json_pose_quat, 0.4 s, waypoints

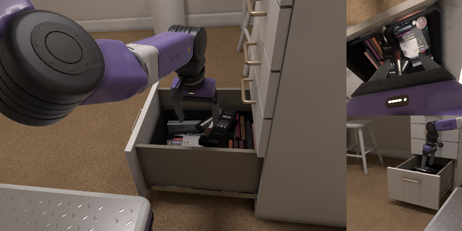R 608 -356 252, 17 -4 -98, 12 99 -2, 92. Camera 33 -432 731, 76 20 -62, 17 -98 -11
{"arm": {"position": [0.608, -0.356, 0.252], "rotation": [0.087, 0.059, 0.994, -0.013], "gripper": 0.092}}

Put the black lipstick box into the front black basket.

{"arm": {"position": [0.641, -0.409, 0.238], "rotation": [0.081, 0.149, 0.985, -0.037]}}
